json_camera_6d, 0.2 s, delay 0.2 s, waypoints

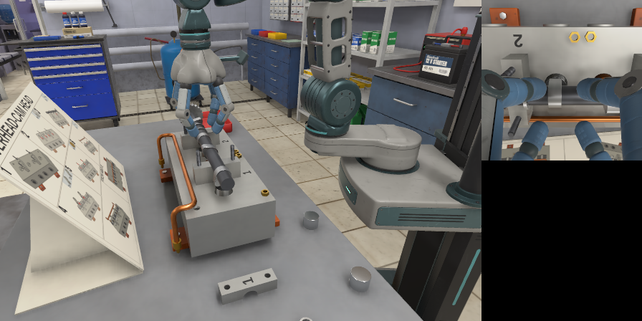R -84 -81 664, 3 89 46, -45 42 -78, 50, tips 0 -35 158, 34 0 157, 0 34 157, -34 0 157. Base. Camera 413, -3 -88 -47
{"arm": {"position": [-0.084, -0.081, 0.664], "rotation": [0.891, 0.189, -0.414, -0.454, 0.424, -0.784], "gripper": 0.050, "thumb": [0.000, -0.035, 0.158], "index": [0.034, 0.000, 0.157], "middle": [0.000, 0.034, 0.157], "ring": [-0.034, 0.000, 0.157]}, "base": [0.000, 0.000, 0.000]}

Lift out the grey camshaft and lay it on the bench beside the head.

{"arm": {"position": [-0.085, -0.051, 0.686], "rotation": [0.890, 0.192, -0.412, -0.454, 0.426, -0.783], "gripper": 0.039, "thumb": [0.000, -0.029, 0.158], "index": [0.030, 0.000, 0.157], "middle": [0.000, 0.029, 0.157], "ring": [-0.030, 0.000, 0.157]}, "base": [0.001, 0.000, 0.000]}
